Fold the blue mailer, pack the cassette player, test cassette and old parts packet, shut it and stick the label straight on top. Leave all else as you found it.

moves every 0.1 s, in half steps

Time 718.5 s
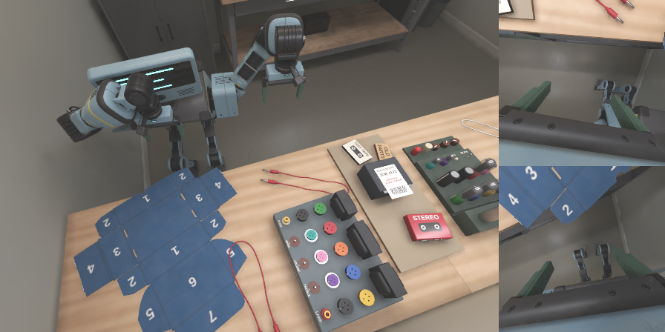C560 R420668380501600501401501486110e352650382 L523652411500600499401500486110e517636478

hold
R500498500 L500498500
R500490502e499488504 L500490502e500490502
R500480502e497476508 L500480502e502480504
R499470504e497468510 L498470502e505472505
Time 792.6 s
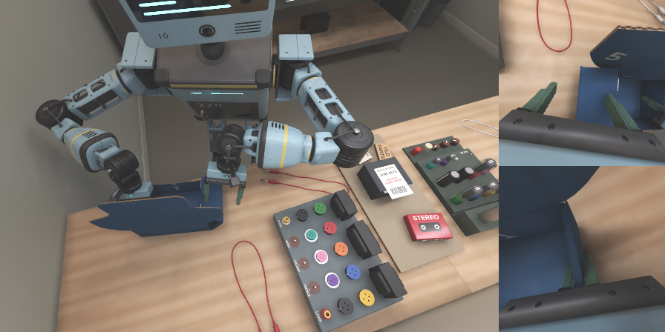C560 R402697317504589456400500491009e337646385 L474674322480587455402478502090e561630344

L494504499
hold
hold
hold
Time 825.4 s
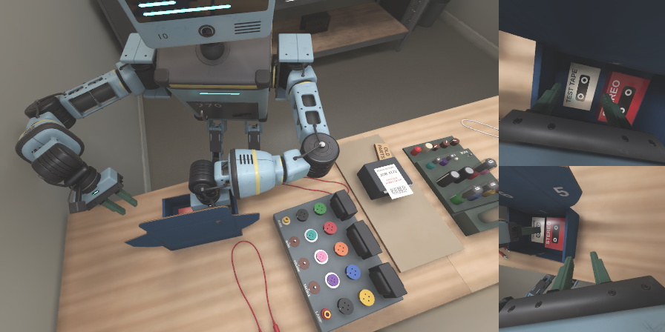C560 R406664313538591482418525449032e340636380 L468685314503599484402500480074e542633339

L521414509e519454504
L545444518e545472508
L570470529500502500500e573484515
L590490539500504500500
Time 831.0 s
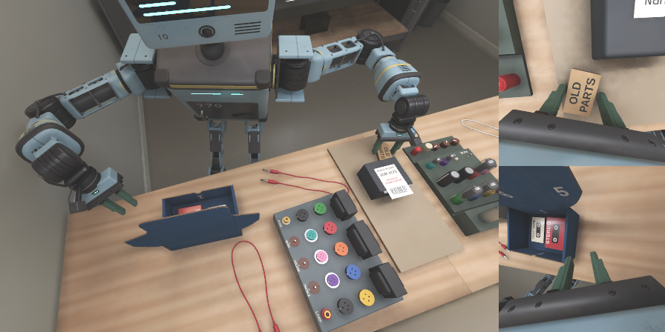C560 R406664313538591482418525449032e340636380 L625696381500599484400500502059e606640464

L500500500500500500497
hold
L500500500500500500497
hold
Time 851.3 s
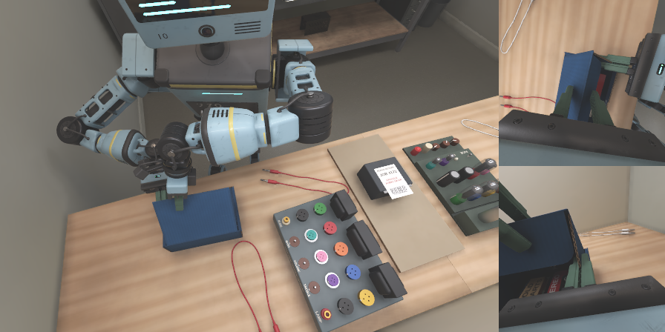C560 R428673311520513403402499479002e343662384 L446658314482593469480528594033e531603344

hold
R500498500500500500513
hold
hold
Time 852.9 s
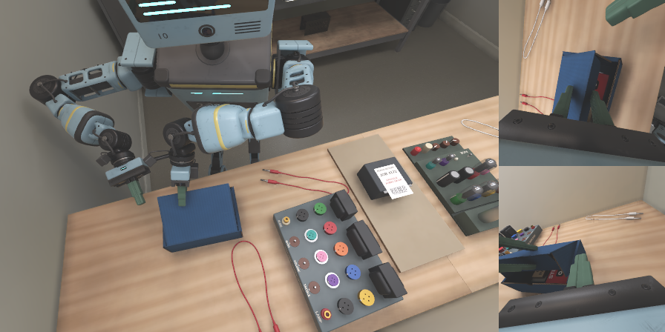C560 R412667317543537418410511458000e327639408 L444668320488581443482555582033e525600346

R511496489537496503500e508474467 L501538510473498493500
R513496490537496503500 L499534510481500496511
R513496490537496503500 L498522516506500501500
R513494490537496503500 L499510520527500507530
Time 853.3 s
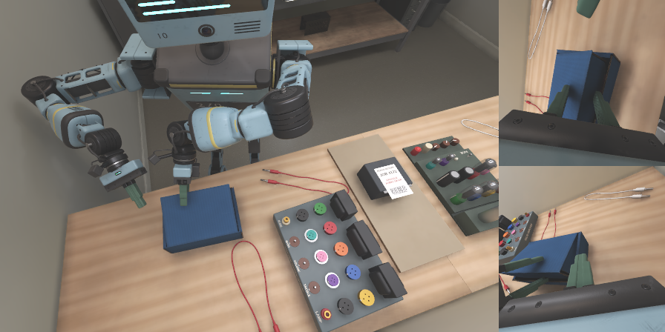C560 R415665314545558432411521459000e329633400 L444673323489578439483559579052e520601346

R515492492537496503500 L497506527536500509500
R513492492537496503500 L495510527536500509500e525516491
R511492493537496503500 L495518521531500508500
R511490493537496503500 L496528515527500505500
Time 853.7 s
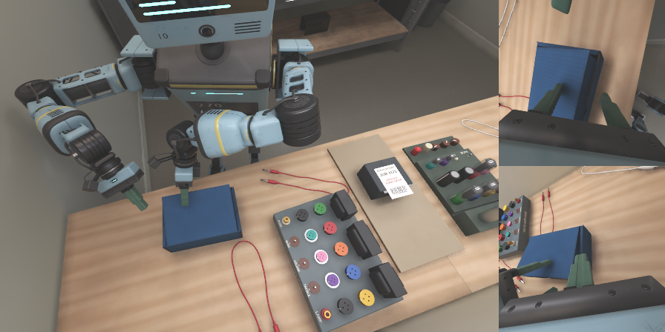C560 R417664312545573449412529463000e334628389 L443675327484589457480539590070e525605344

R513488492535496504500e528474454 L497530510525500505500
R513490494535496504500e532474453 L497530508523500505500
R513488494537496503500e534482453 L499530504519500506500
R511486493536496501500e540484450 L500526502513500504500
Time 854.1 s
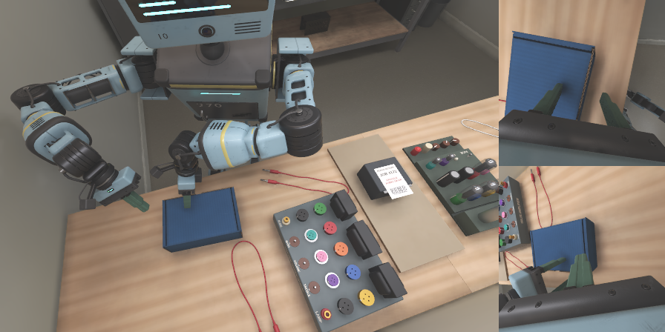C560 R421660311545586476412538470000e341623379 L443682329480594474479522595070e528612342

R511488493534496502500e538482455 L500516502506500501500
R509490495531496502500
R505494495516498502500
R502498498504500501500
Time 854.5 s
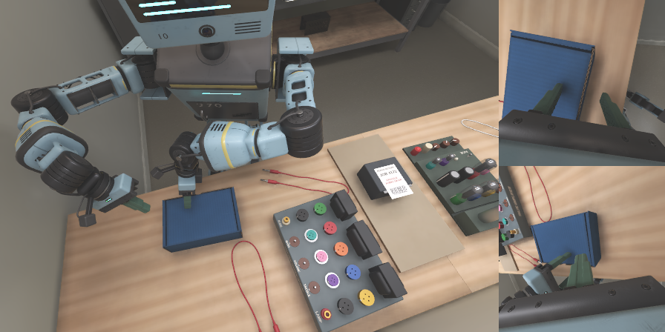C560 R423658310545589493413542475000e348620371 L443682329480595474479522595071e528613341

hold
hold
R500500498 L500466500
L502422500504500499468
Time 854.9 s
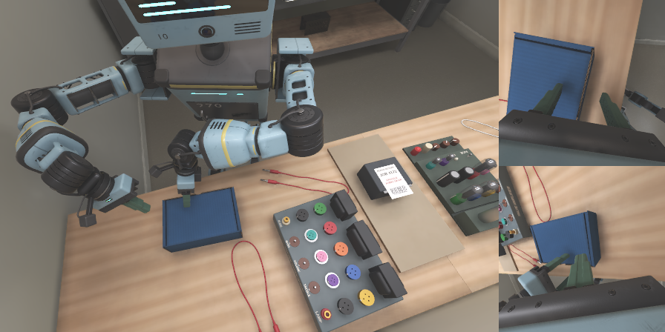C560 R422659310545589493413542475000e348620371 L443680329481595475479521595070e528612342

L514406498504500499500e524454513
L534422502506500499500e536458513
L564450500508500499500
L591476498510500499500
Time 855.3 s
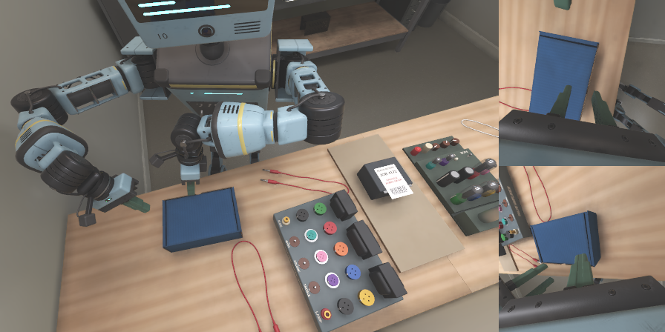C560 R422658310545589492413542475000e348620371 L450663329481596478479518596039e537604344

L605492498512498498500
L607498500514498498500e599514515
L607500500514500498500e598512524
L607502500514500496500e592514528
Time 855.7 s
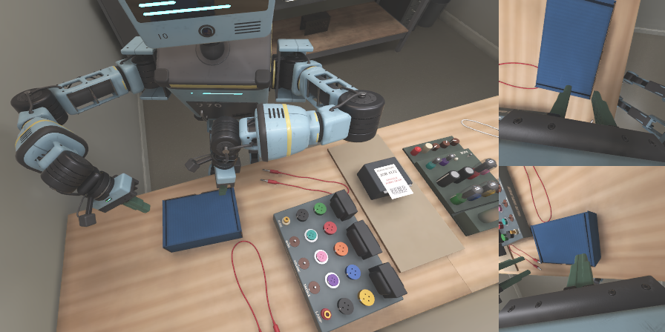C560 R422658310545589492413542475000e348620371 L477662329482598489479507597039e560606348

L607502500514500496500e591516535
L607502500512500498500e588522539
L607500498512500498500e582520544
L607500498514500496500e575516547
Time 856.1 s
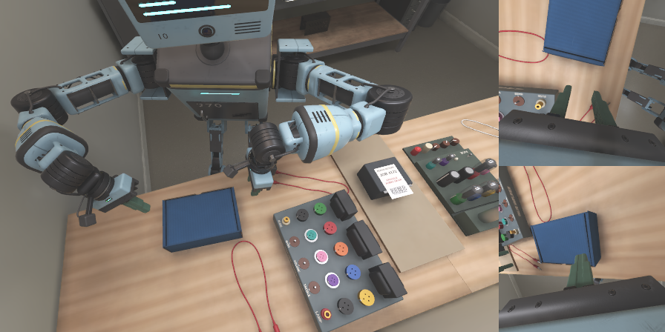C560 R423658310545589492413542475000e348620371 L501662329483599498479498598039e580611356

L607500500514500496500
L607500500514500498500
L607500500514500498500
L607500498512500496500
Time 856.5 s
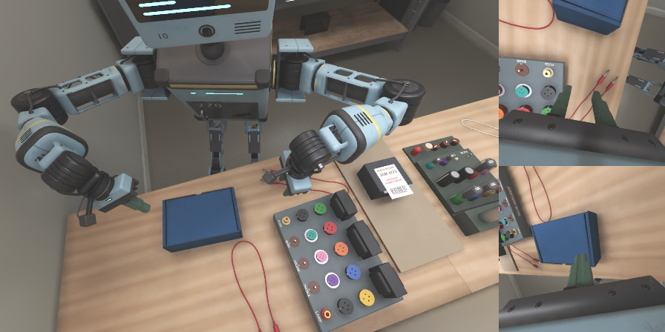C560 R423658310545589492413542475000e348620371 L525662329484598508479489597039e594616367

L607500498512500496500e543512549
L607500498514500498500
L607500500514500498500
L607500500512500496500
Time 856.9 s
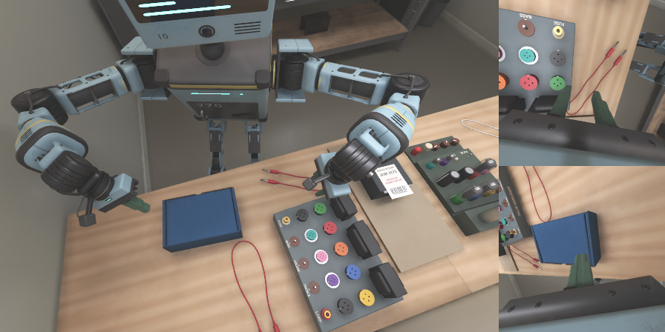C560 R422658310545589492413542475000e348620371 L549662329485597518479479596039e603620378

L607500500512498496500
L607498500514498496500e516506526
L607498498514500498500e511502519
L607498498512500498500e508502513
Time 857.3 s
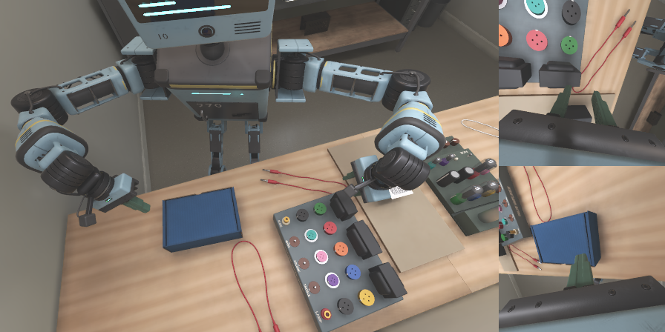C560 R422658310545589492413542475000e348620371 L569662329486595526478471593039e607622384

L607500498512500496500
L607500498512500496500
Re500500498 L605500498512500496500e496480497
L603500499514500496500e487456492
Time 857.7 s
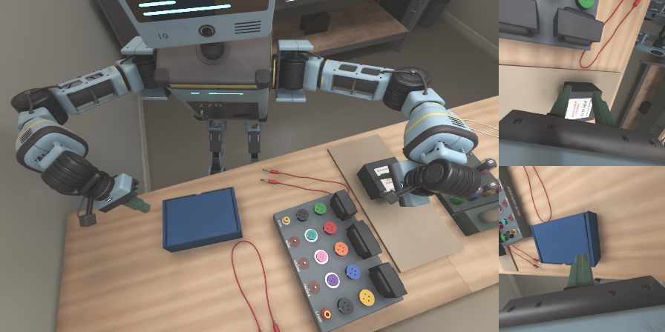C560 R423659310545589493413542475000e348620371 L593662329487593535478462590039e607621386

L602496497512500496500e481456480
L602498497512500496500e474464469
L582512497508502497500e478480469
L556526499506502497500
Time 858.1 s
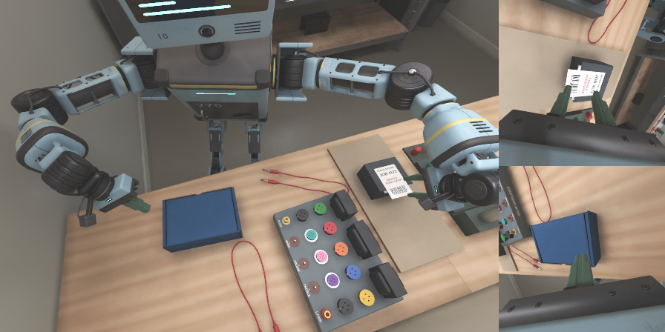C560 R422659310545589493413542475000e348621371 L614663329487589543478455587039e603614380

L528520498
hold
L500500498
hold
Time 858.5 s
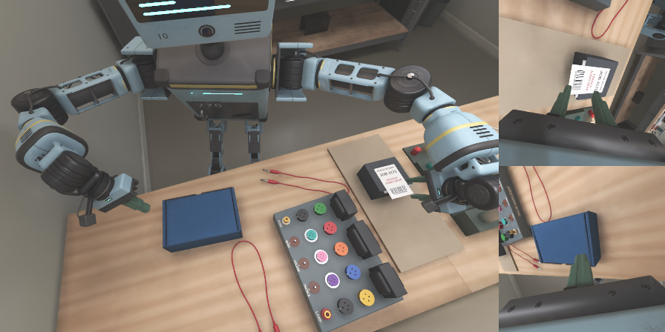C560 R422658310545589492413542475000e348620371 L618665329488589544478454586039e602615378

L500502498
L502520498500498498500
L503538496
L502546500
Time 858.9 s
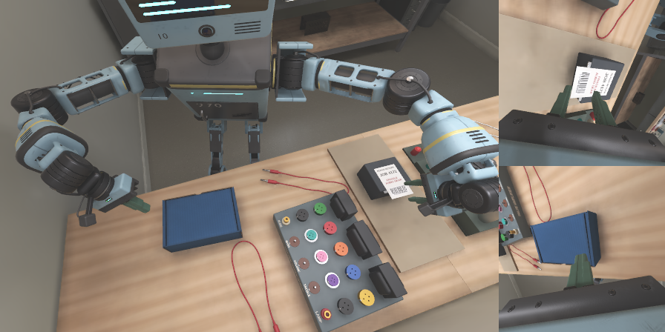C560 R422658310545589492413542475000e348620371 L618671328489589544477454586039e602617378

L499544504
L497540508
L497532510
L496520517
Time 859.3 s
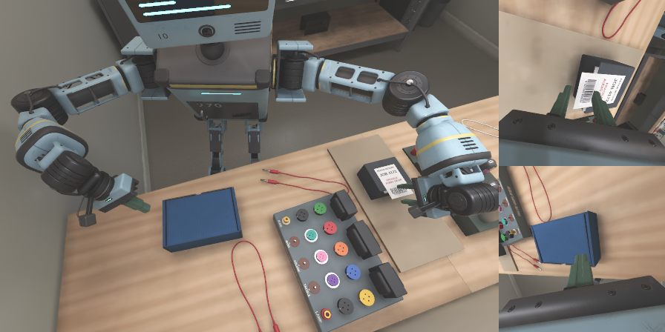C560 R422658310545589493413542475000e348620371 L617679330489589544477454586039e604620379

L495506523
L495488521
L496474515500500500461
L497476508
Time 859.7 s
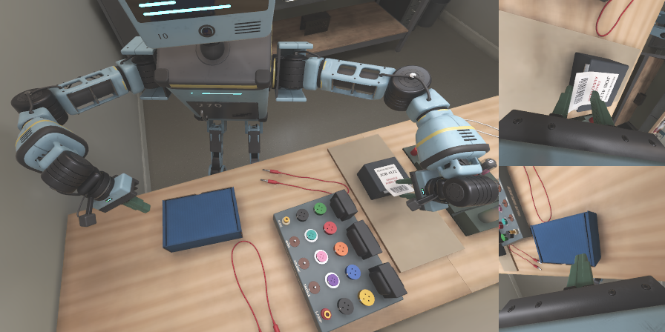C560 R423658310545589492413542475000e348620371 L617677334489589544477455586034e607620385

L499486504
L499494504
L498496502
L502498498
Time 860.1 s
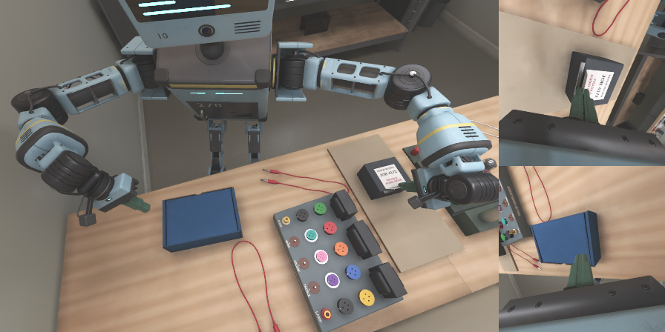C560 R422658310545589492413542475000e348620371 L616674334489589544477454586000e607620385

hold
hold
hold
hold
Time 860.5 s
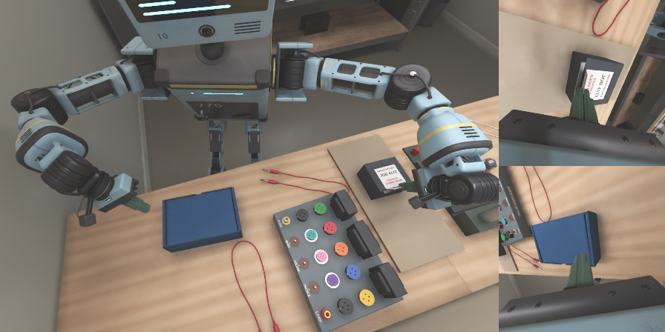C560 R422658310545589492413542475000e348620371 L616674334489589544477454586000e607620385

L498484502490500497500
L497464506479500495500
L496458513473500493500e530522561
L496462515473500493500e526530561
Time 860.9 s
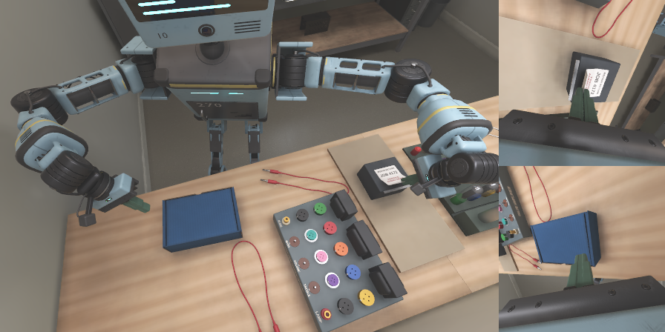C560 R422658310545589492413542475000e348620371 L616668336492594532476467591000e611622394

L498464512473500493500e522528558
L497462510471500492500
L499462508469500492500
L499464506469500492500
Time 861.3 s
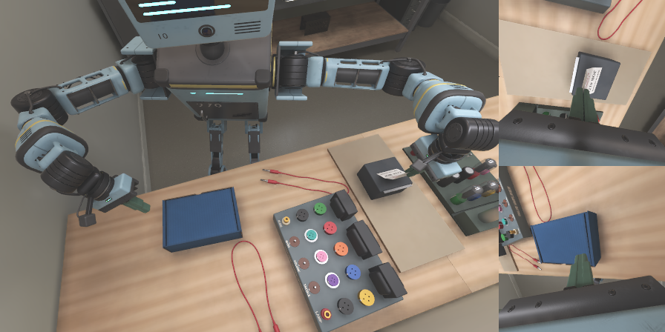C560 R422658310545589492413542475000e348620371 L615659338498600509474490596000e615627406

L499464504469500492500
L491466505473498493500
L456472518488488504500
L419478531504478512500
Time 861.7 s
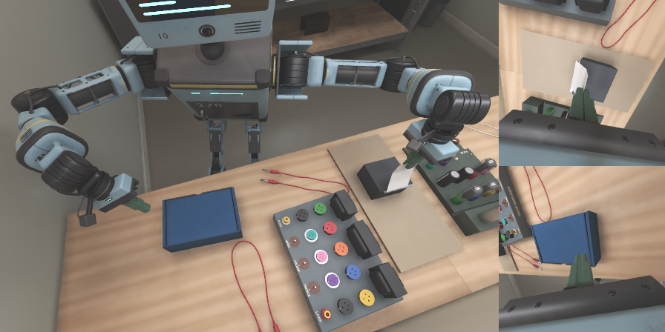C560 R423658310545589492413542475000e348620371 L611652340501600491470508595000e616632413

L403484533510476517500
L397490528511474519500
L394496520510474517500
L393498514512474517500
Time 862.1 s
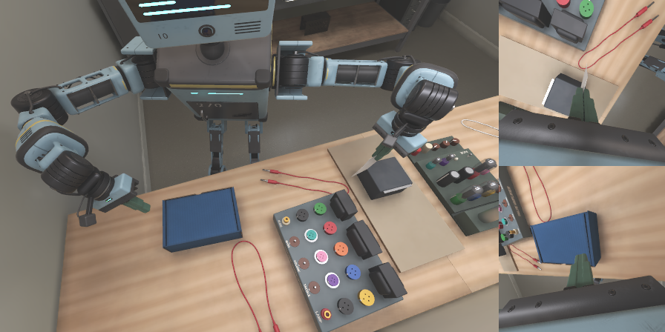C560 R423658310545589493413542475000e348620371 L589649346490599497452498588000e616630412

L392500506512474519500
L391502498511474519500
L392502490511472519500
L393500482512472519500
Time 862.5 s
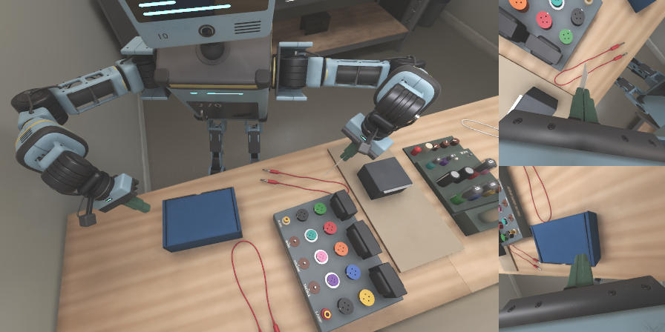C560 R423658310545589492413542475000e348620371 L563649346476597502435483574000e615626406

L394500475512474519500
L393502472511474519500
L393502472511474519500
L395500469511474519500
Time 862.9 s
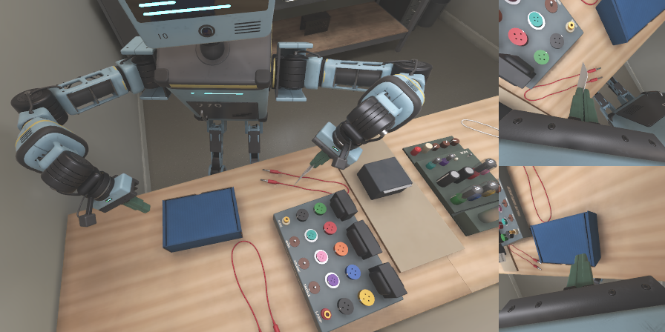C560 R423658310545589492413542475000e348620371 L540649340464593504425468558000e611620394

L395500469511474519500
L395502469510472517500
L395502467510472517500
L395500467509474519500e463482444
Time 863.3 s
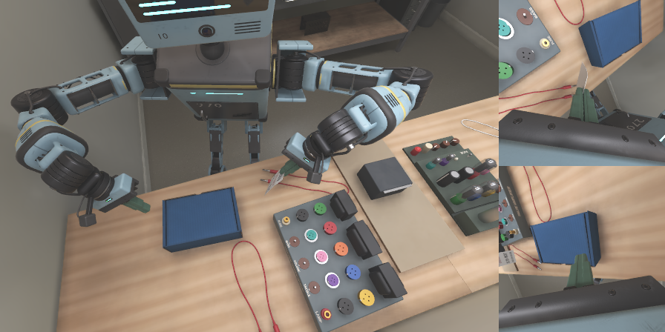C560 R422658310545589492413542475000e348620371 L517649333452587502420455539000e604616381

L397500467509474519500e459480447
L397500467510472517500e455480445
L395500467510472517500e450484444
L395502467511474519500e449488446
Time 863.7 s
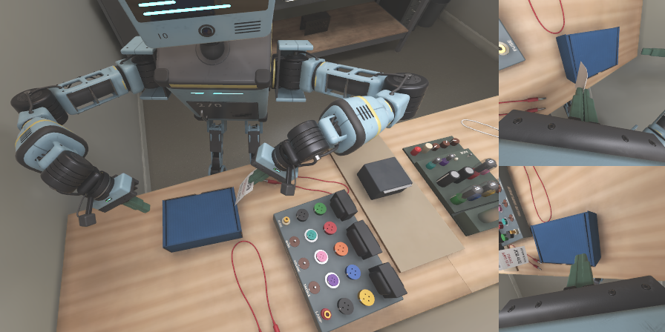C560 R423658310545589492413542475000e348620371 L495649327441581497420442519000e594612369

L397506467511474519500e445490449
L399510467510472517500e441488451
L399514467508472517500e437492452
L399518467508472517500e434492454
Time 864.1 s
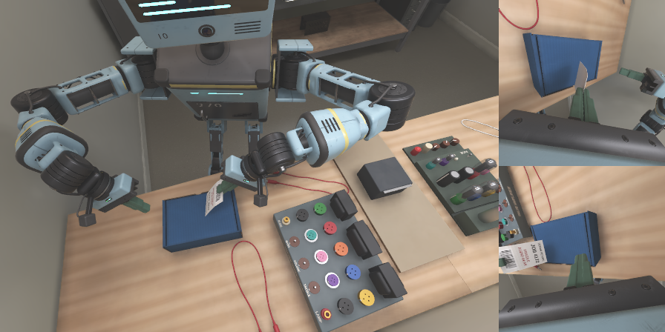C560 R423658310545589492413542475000e348620371 L472651320432573490427432499000e581609358

L399522467510472517500e430492457
L407522468510476517500e431492463
L441516481506484511500e453492478
R500500500 L481508492
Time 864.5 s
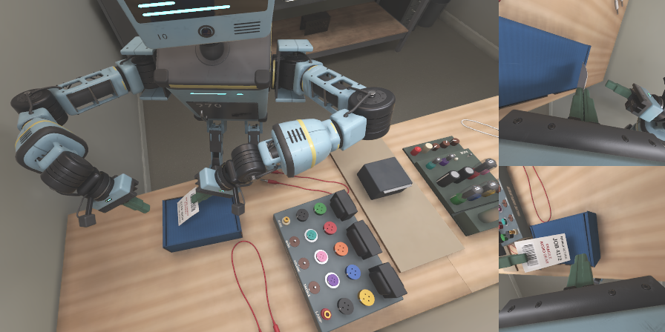C560 R422659310545589493413542475000e348620371 L456654315428567484435426485000e568608351

hold
L502502498
hold
hold
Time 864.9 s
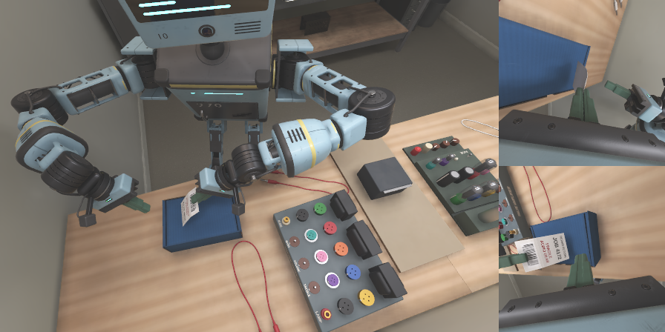C560 R422659310545589493413542475000e348620371 L457654315428567484435426485000e568607351

L500502498
L500502498
hold
hold
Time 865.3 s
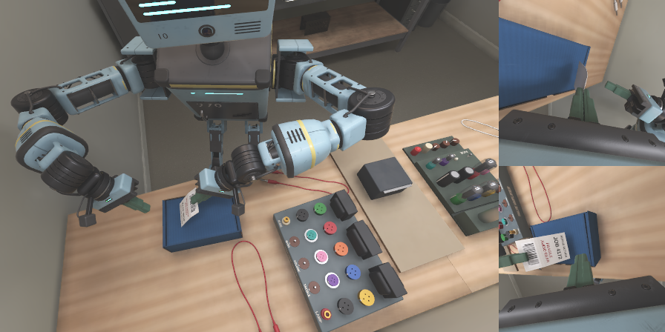C560 R422659310545589493413542475000e348620371 L457654314428567484435426485000e568608350

L502516500
L502532500498502500500
L504538499
L506534499500502500500
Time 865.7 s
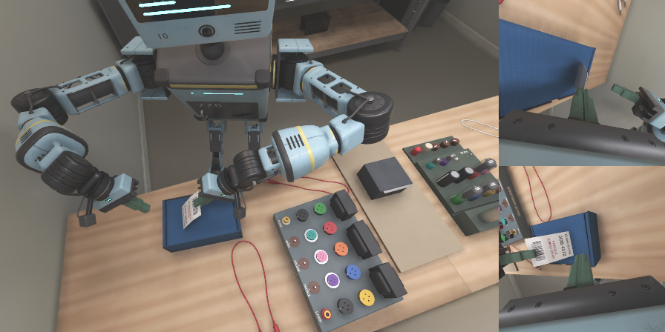C560 R422659310545589493413542475000e348620371 L457661314427567484435426486000e568610350

L512532500
R504504499 L519530504
R528520500 L523530505
R555540501 L523530505e519508508
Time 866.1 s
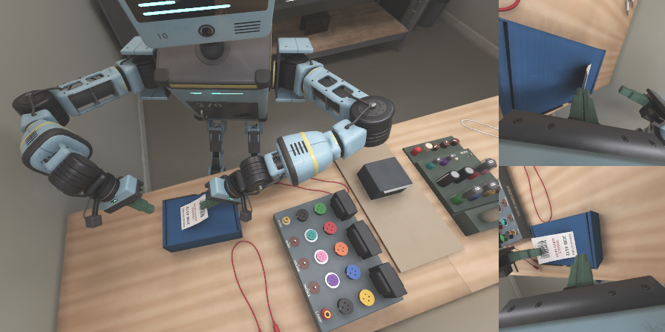C560 R427662310545589493413542475000e349621370 L461668315427567485434426486000e571614350

R567548501 L519532504e508508503
R565550502 L512534502
R563546502 L506534501
R557546503 L504536501
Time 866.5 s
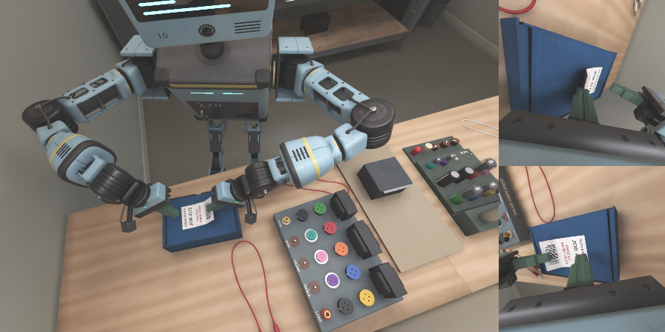C560 R439671310544589493412541475000e356624363 L464675315427567485434426486000e573617350

R538536501 L502520500
R518530500
R506528499e505506495
R502528500 L500504500
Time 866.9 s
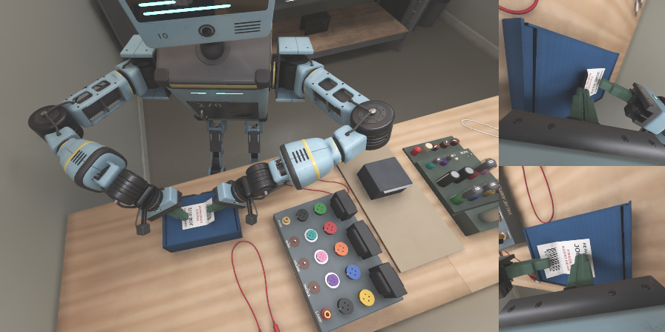C560 R445679310544589493413541475000e360627360 L464677315427567484435425486000e573618350

R500516500
R500510500
hold
R500508500
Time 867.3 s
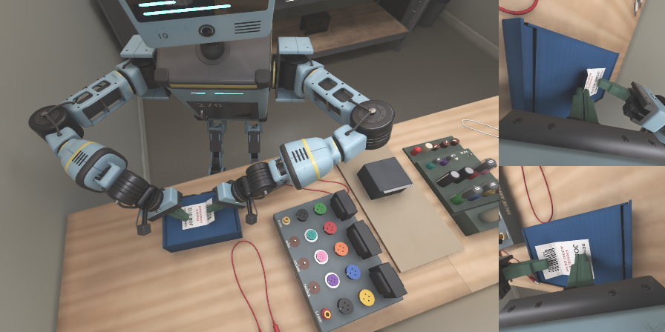C560 R445680310545589492413542475000e359628360 L464677315427567484435425487000e573618350

R500510500
R500516500502498500500
R502520500504498501500 L500504500502500500510
R502522500 L500504500502500500509
hold
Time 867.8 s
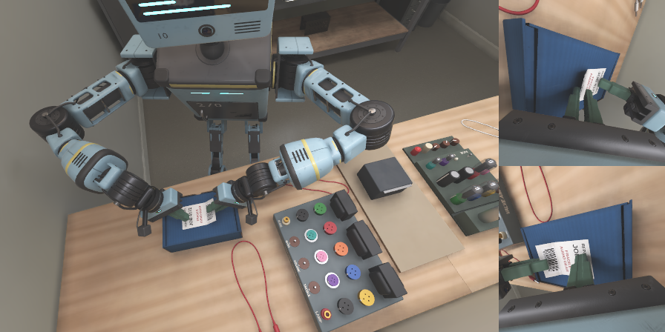C560 R445680310545589494413542475000e360628360 L464677315427567484435425487008e573619350

R500520500500500500500
L502500500
L521494503
L543488508
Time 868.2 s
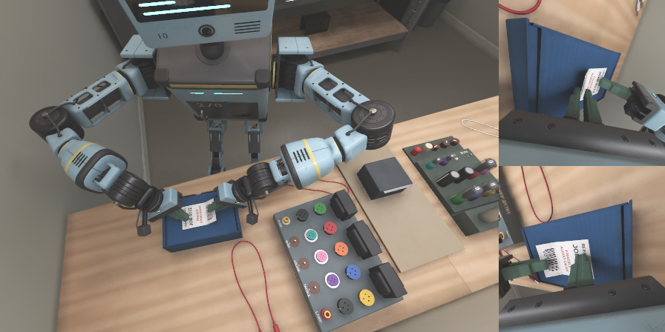C560 R445680310545589493413542475000e360628360 L466677316427567485434426487008e575619351

L552490509e546502528
L549498508e544504529
L537504505e533506522
L525510503
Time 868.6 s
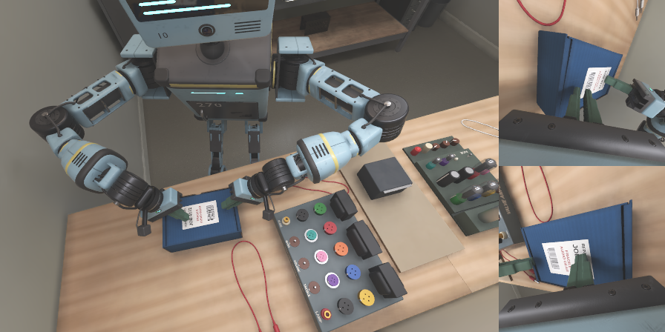C560 R445680310545589493413542475000e360628360 L476676318427567484435426487008e584620357

L512518500
R504520501 L504524499
R519520504 L502518498
R537520507
